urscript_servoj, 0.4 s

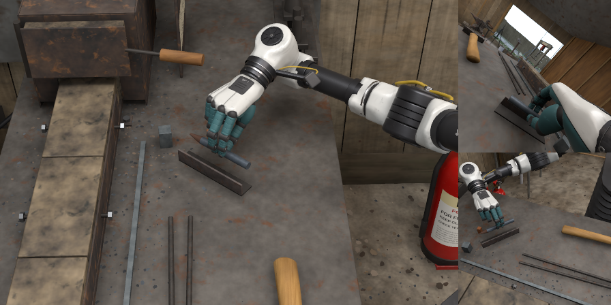R joints 37 57 40 -64 90 84, 504 -505 59, 32 38 -86, 52 69 50, 9, tips 16 36 123, 23 61 125, 6 60 125, -10 43 56, -22 42 51. Torso joints 208. Camera 484 537 1048, 1 -72 -69, -100 1 -2
servoj([0.6455, 1.0007, 0.6947, -1.1251, 1.5714, 1.4613])
rq_move(231)
set_thumb([0.016, 0.036, 0.123])
set_index([0.023, 0.061, 0.125])
set_middle([0.006, 0.060, 0.125])
set_ring([-0.010, 0.043, 0.056])
set_little([-0.022, 0.042, 0.051])
set_torso([0.208])

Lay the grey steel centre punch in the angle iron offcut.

servoj([0.6307, 0.9850, 0.6956, -1.1279, 1.5567, 1.4455])
rq_move(255)
set_thumb([0.017, 0.053, 0.117])
set_index([0.023, 0.052, 0.122])
set_middle([0.006, 0.052, 0.121])
set_ring([-0.011, 0.043, 0.056])
